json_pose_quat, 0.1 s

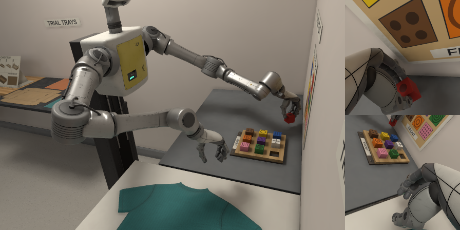R 584 -267 912, -2 0 -100, 76 64 -1, 38, tips 14 24 134, 25 78 136, 7 78 136, -11 79 131. L 842 239 859, 3 1 -100, -79 -61 -3, 31, tips 15 -27 134, 25 -73 135, 7 -74 136, -11 -68 131. Base. Camera 831 -1017 1528, -41 78 -47, 91 41 -11
{"right": {"position": [0.584, -0.267, 0.912], "rotation": [0.011, -0.422, -0.907, 0.003], "gripper": 0.038, "thumb": [0.014, 0.024, 0.134], "index": [0.025, 0.078, 0.136], "middle": [0.007, 0.078, 0.136], "ring": [-0.011, 0.079, 0.131]}, "left": {"position": [0.842, 0.239, 0.859], "rotation": [0.013, -0.898, 0.439, -0.009], "gripper": 0.031, "thumb": [0.015, -0.027, 0.134], "index": [0.025, -0.073, 0.135], "middle": [0.007, -0.074, 0.136], "ring": [-0.011, -0.068, 0.131]}, "base": [0.000, 0.000, 0.000]}

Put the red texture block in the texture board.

{"right": {"middle": [0.007, 0.079, 0.136]}, "left": {"position": [0.839, 0.219, 0.881], "rotation": [0.012, -0.887, 0.462, -0.008], "gripper": 0.016, "thumb": [0.017, -0.049, 0.128], "index": [0.024, -0.061, 0.132], "middle": [0.006, -0.067, 0.133]}}
